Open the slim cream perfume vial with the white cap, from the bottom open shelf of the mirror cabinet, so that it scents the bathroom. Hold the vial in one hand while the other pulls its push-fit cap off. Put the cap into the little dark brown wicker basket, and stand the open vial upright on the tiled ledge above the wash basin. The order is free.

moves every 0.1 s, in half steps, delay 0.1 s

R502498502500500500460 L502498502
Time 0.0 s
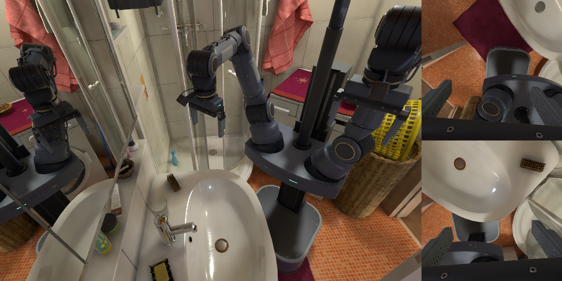C541 R491618401500600500424500565110e521567473 L584590355500600500424500565110e632562408

R500496500498502502460
R494490499492506507460
R488482499487510512500
R480474500485514515500
R471472500482516519460
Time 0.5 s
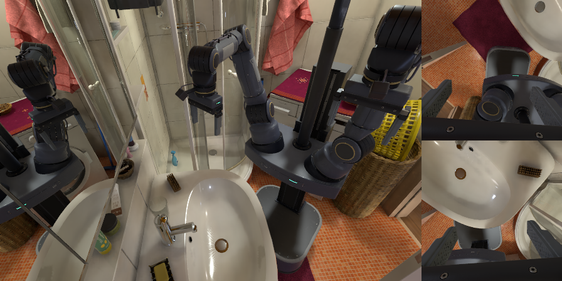C541 R489616400494600494428500569090e522567475 L584590355500600500424500565110e631562408

R465470503479518522460 L502500500
R461468512481518523467
R455466519483518523500
R450468524483518523500
R444468531482516525500
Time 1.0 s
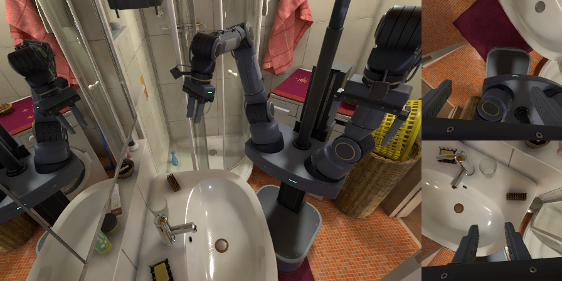C541 R477608403472594479441500580036e526567484 L584590355500600500424500565110e631562408

R437466538484518525500
R434466543486518526500
R428466548486518526500
R425466554486518526500
R422464557486518528500
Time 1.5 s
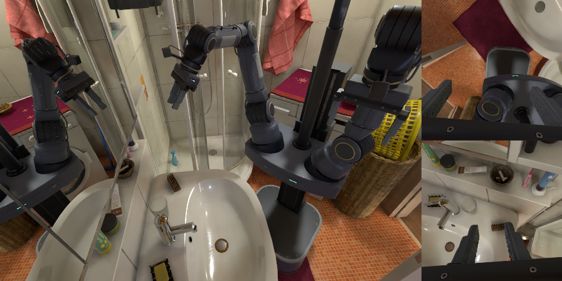C541 R459599414448581473455500589036e530568493 L584590355500600500424500565110e631562408

R424464558488518528500
R427466556490518527500
R425466556492518527500
R424464558492518529500
R424462560492518529500
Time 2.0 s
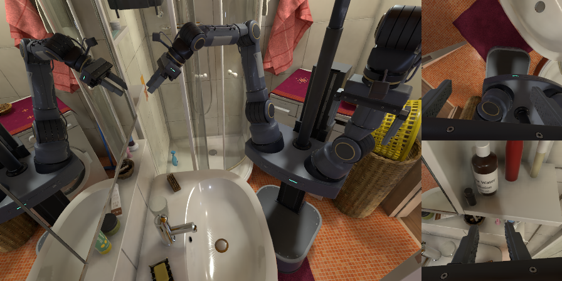C541 R437590429425562477471500596036e534568498 L584590355500600500424500565110e631562408

R431464555492516527500
R438470550495514525500
R451474541497512522500
R468482526497508514500
R485490515498506508500
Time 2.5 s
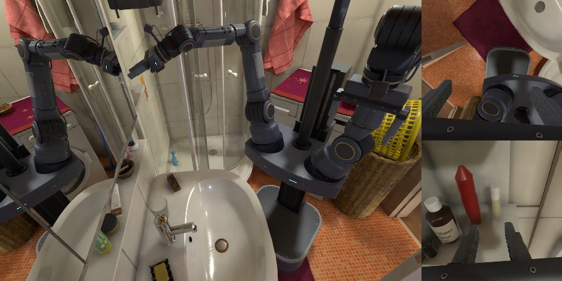C541 R420582442411543485484500599036e535568497 L584590355500600500424500565110e632562408

hold
R502498500
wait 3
R504498501
R506496501
hold
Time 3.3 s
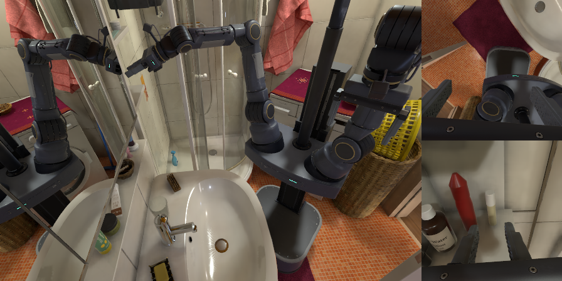C541 R418581443410541487486500599036e535568496 L584590355500600500424500565110e631562408

hold
hold
R482500498499500504496
R460500496498500508500
R446500493498500508500
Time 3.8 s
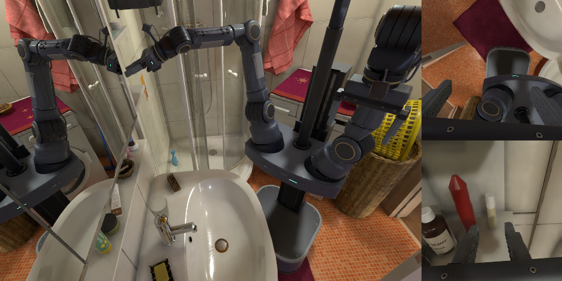C541 R416581443409539487486500599036e534568495 L584590355500600500424500565110e631562408

R442500492498500508500
R446500495501500506500
R454498494
R462496494500500502500
R472496496
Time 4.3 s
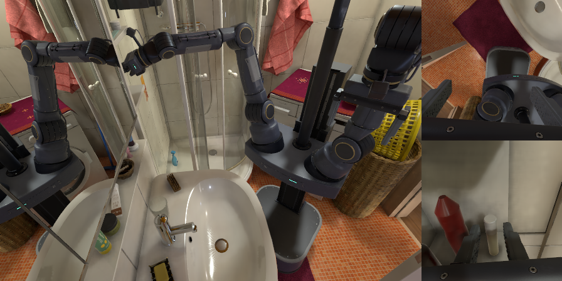C541 R401581441407535487486500599032e525567485 L584590355500600500424500565110e632562408

R486496499
hold
hold
R506498501500500502468
R504498501
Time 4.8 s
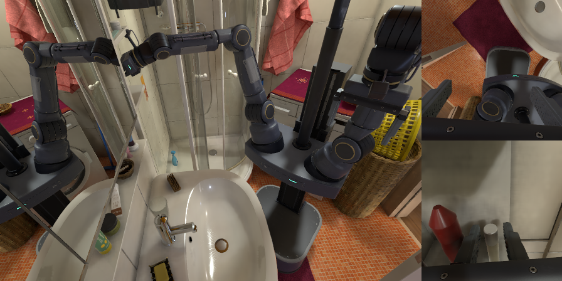C541 R397581441407534486486500599032e522568482 L584590355500600500424500565110e631562408

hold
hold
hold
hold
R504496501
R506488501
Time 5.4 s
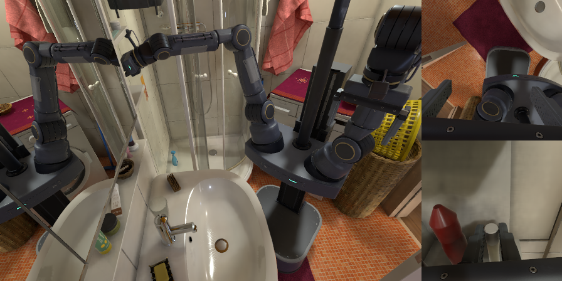C541 R397581441407534486486500599019e522568483 L584590355500600500424500565110e631562408

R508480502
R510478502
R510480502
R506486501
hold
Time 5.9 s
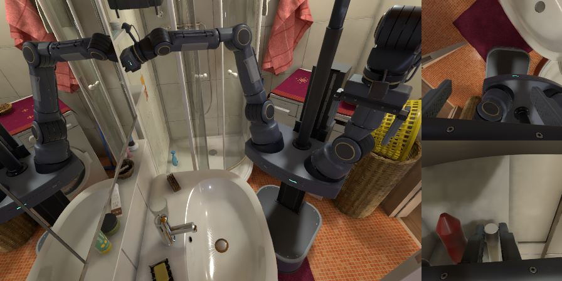C541 R399577441407534487486500599020e523568483 L584590355500600500424500565110e631562408

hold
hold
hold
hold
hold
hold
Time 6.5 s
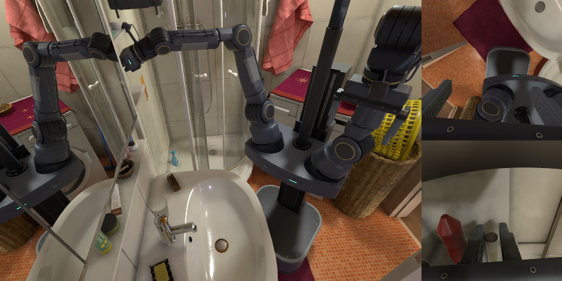C541 R399577441407534486486500599020e523568483 L584590355500600500424500565110e631562408

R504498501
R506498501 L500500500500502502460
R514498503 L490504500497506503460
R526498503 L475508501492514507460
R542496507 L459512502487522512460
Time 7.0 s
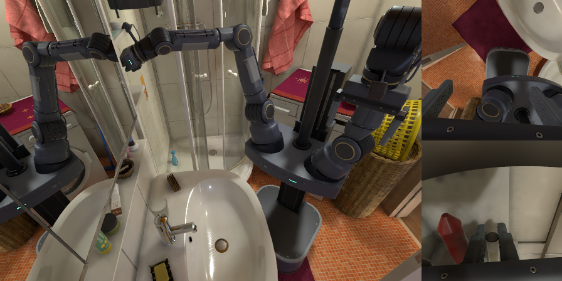C541 R400577441407534486486500599016e524567484 L582590355499600499426500567100e632562408

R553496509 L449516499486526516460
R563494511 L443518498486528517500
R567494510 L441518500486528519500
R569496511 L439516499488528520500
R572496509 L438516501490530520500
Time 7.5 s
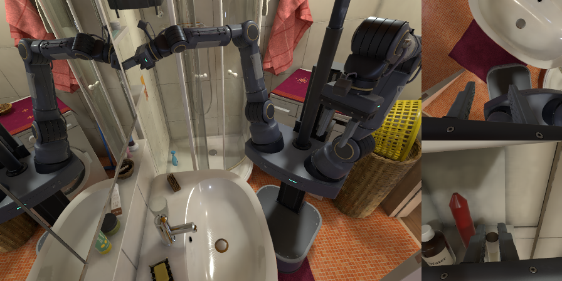C541 R414576443407533486486500599016e533568494 L568595354484598489443500583046e634563408

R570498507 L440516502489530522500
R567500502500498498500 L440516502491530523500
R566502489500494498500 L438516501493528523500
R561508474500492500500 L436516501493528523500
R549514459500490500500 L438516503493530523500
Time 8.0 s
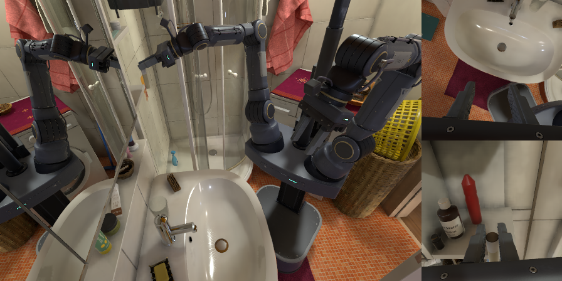C541 R432576444407534485483500599016e543570505 L551600355463592488468500595046e637563403

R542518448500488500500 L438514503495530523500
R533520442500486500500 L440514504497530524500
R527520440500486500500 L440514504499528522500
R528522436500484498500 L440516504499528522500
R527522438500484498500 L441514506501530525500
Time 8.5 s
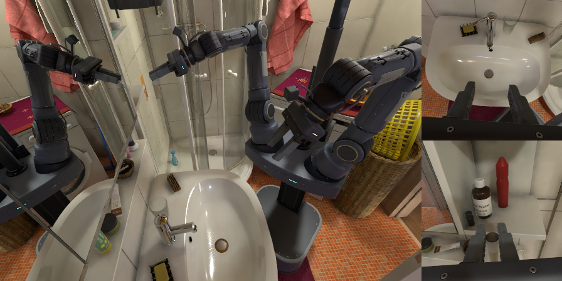C541 R443581430409534474473500596016e543571506 L533604356443582498496500600046e633563398

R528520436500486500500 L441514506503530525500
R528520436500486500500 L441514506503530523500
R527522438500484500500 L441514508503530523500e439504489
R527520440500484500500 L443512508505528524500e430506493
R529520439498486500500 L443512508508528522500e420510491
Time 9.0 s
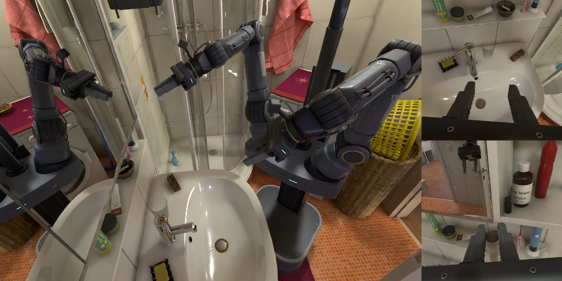C541 R450588412414535462459500591016e539570503 L517609357429568518524500597046e620563395

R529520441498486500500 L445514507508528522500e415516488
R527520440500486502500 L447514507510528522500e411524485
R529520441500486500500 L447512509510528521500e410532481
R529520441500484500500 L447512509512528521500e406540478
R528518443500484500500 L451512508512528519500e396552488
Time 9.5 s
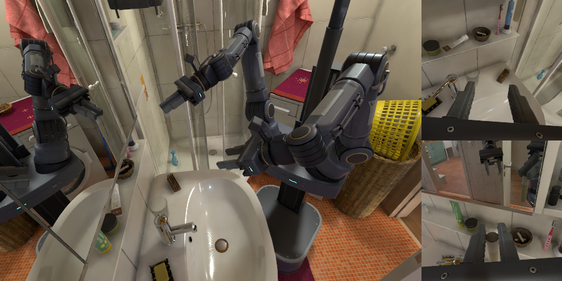C541 R457594395420534451448500585016e534568496 L501613359425551542549500587046e597568391

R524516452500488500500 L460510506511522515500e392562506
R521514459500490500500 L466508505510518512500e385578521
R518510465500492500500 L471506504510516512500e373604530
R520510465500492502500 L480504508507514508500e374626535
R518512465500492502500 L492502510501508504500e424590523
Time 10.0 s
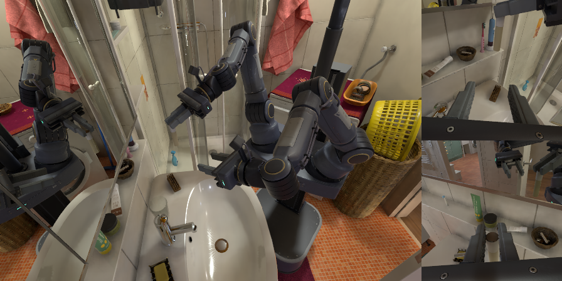C541 R463599382426535442438500579016e529567490 L489616360430536562566500575046e566588393

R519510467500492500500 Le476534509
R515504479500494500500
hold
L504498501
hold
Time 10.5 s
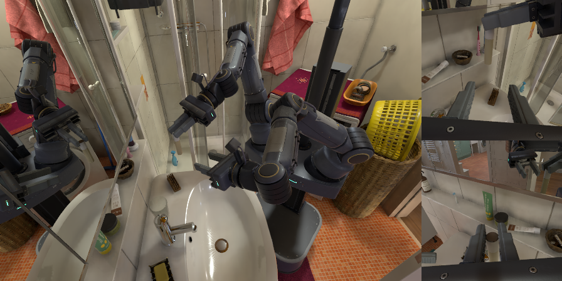C541 R466601375429534438434500575016e527567486 L488616362432534565569501573046e556600397

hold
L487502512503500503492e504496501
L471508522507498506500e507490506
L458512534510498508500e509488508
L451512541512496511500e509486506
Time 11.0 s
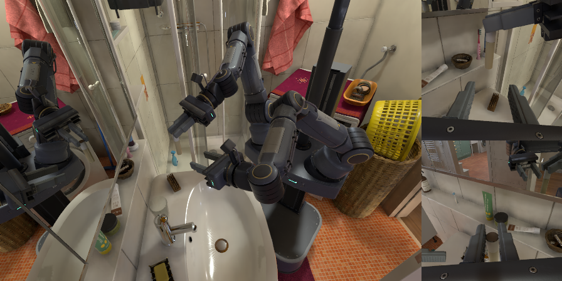C541 R465601375429534438434500575016e527567486 L483618365430530565568500573042e557598397

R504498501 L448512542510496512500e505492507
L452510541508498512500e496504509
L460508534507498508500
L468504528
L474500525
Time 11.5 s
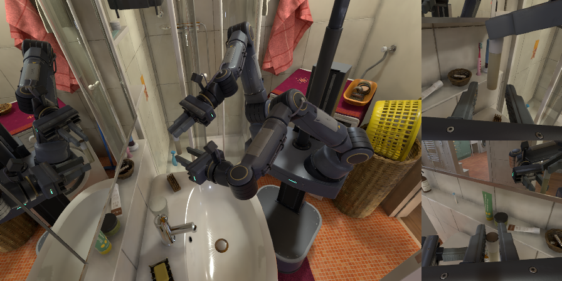C541 R465601375429534438434500575016e527567486 L470621375427518566567499574038e557598400

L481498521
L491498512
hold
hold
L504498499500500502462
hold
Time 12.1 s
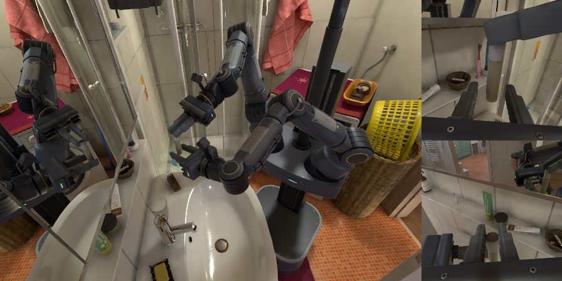C541 R466601375429534438434500575016e527567486 L466621379427518566567499575038e556599402

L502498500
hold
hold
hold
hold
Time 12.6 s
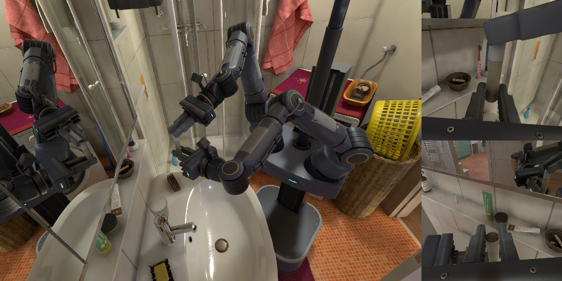C541 R465601375429534438434500575016e527567486 L466621379427518566567500575016e556599402

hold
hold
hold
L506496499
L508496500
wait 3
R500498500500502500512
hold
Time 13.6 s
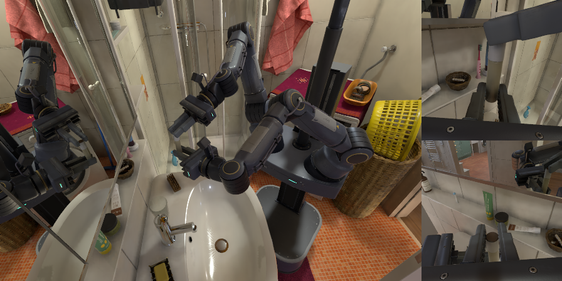C541 R466601375430534438434500575016e527567487 L466621379427518566567500575016e556599402

hold
R502500500500500502500
hold
R504498501
R504500501
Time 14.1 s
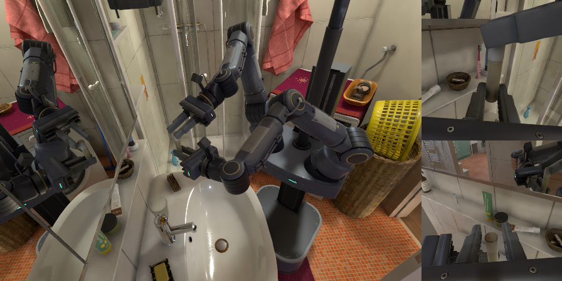C541 R466601375429534438434500575028e527567486 L466621379427518566567500575016e556599402

R504508501
R504516501
R502516500
R502510498
hold
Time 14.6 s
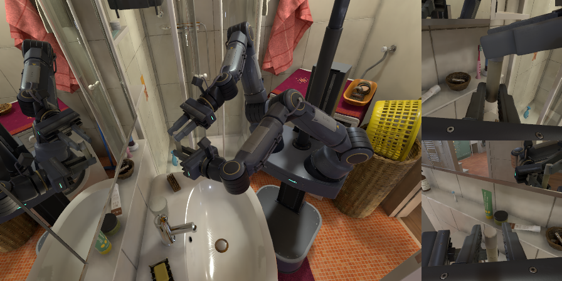C541 R465604375429534438434500575028e526567486 L466621379427518566567500575016e556599402

hold
R506498501500500500472
hold
R504498501
hold
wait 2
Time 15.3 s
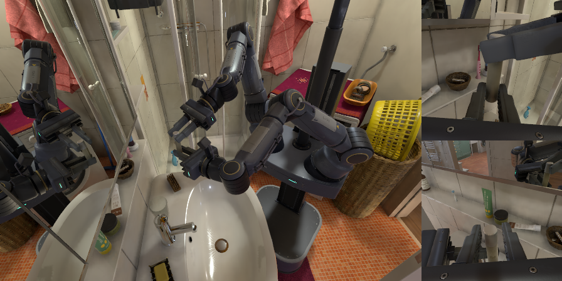C541 R466605375429534438434500575028e526567486 L466621379427518566567500575016e556599402

hold
hold
hold
hold
R502492500
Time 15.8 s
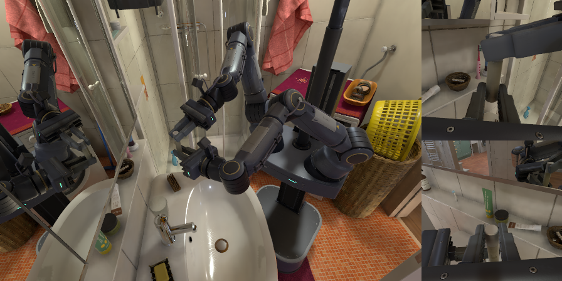C541 R466605375429534438434500575018e526567486 L466621379427518566567500574016e556599402

R502486500
R502474502
R504470501
R504470501
R504474499 L504498501502500500500
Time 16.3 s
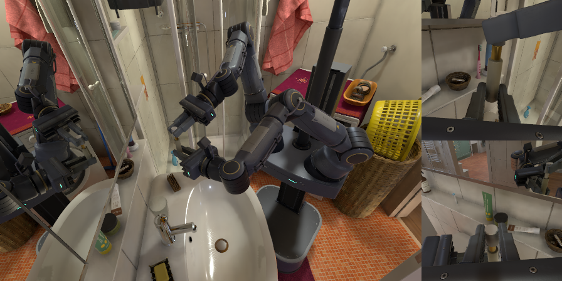C541 R465600375429534438434500575018e527567486 L466621379427518566567500575016e556599402

R504484499
hold
hold
hold
R489498514500502500500
R469500530500506500500
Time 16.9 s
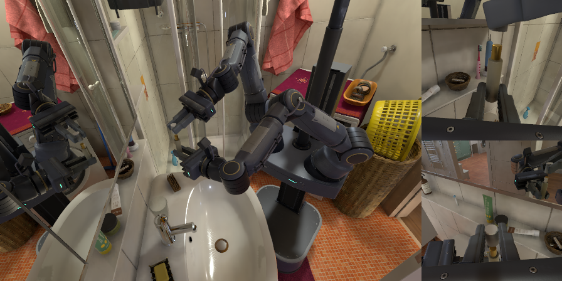C541 R466597375429534438434500575018e527567487 L466621379427517566567499575016e556599402

R449508547502514498500
R435520556503520495500
R428540552506524491500
R434558539509526488500
R441570526510528484500 L502498498
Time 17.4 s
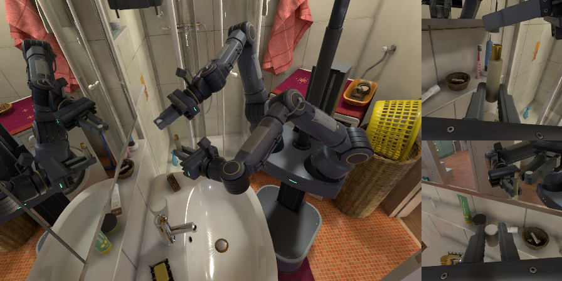C541 R450603387423539450445500584018e527567487 L466621379427517566567499575016e556599402

R448576522510528482500
R453576519510528482500
R454576517508528479500
R454578517507526479500
R456574515504526480500
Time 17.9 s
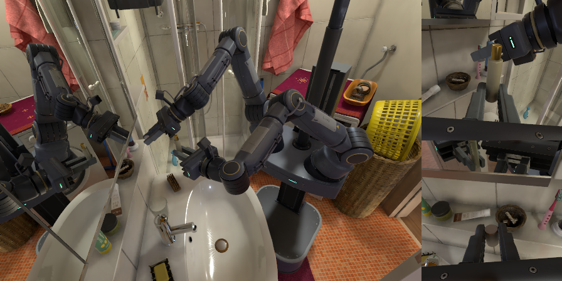C541 R435624393421556475469500595018e517569474 L466621379427517566567499575016e556599402

R460568516504524482500
R467562513504522482500
R478544510502516488500
R487526505502510492500
R495512503
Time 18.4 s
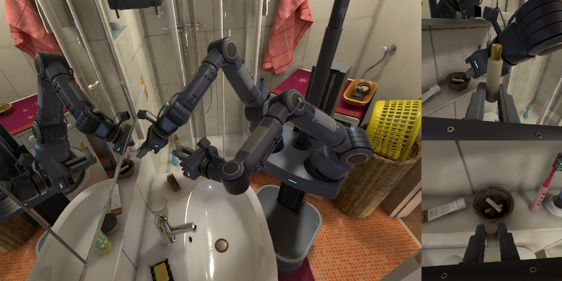C541 R424642396428569493490500599018e507574462 L466621379427517566567499575016e556599402

hold
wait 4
R502496500
hold
hold
hold
